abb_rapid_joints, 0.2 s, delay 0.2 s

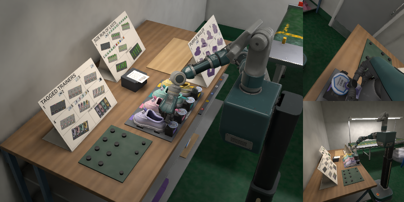R joints 63 62 -88 108 102 -48 -58, 424 -141 906, 1 0 -100, 0 100 0, 5, tips 18 32 106, 19 60 108, 6 45 64, -10 41 58, -22 41 53. Torso joints 780. Base. Camera -95 1026 2115, 36 -67 -65, -88 -47 0
MoveAbsJ [62.7,62.2,-87.8,107.8,102.2,-48.2,-58.1], vmax, fine, tool0;
g_MoveTo 5.0;
Set_thumb [17.8,32.4,106.3];
Set_index [18.6,60.2,107.9];
Set_middle [6.4,44.7,64.0];
Set_ring [-9.6,41.3,57.7];
Set_little [-21.9,41.4,52.5];
Set_torso [780.4];
Set_base [0.0,0.0,0.0];

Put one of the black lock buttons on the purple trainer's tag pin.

MoveAbsJ [61.5,61.5,-87.9,106.3,102.0,-47.4,-59.3], vmax, fine, tool0;
g_MoveTo 0.0;
Set_thumb [18.3,34.9,104.8];
Set_index [19.1,56.4,106.4];
Set_middle [6.5,44.3,64.3];
Set_ring [-9.8,40.8,58.2];
Set_little [-21.3,40.6,53.1];
